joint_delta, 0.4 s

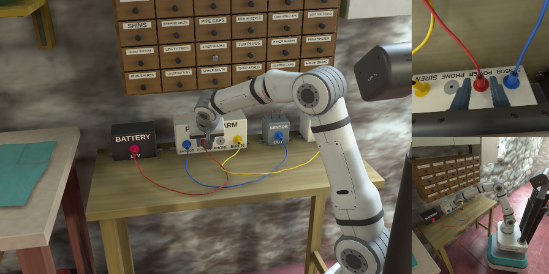R joints -5 18 98 -34 40 60, 674 -24 59, 48 -31 -82, 55 84 1, 31. Torso joints 190. Base. Camera -293 785 694, 69 -58 -44, -66 -75 -3

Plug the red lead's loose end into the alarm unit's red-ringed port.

R451411538510568514500 B500500500
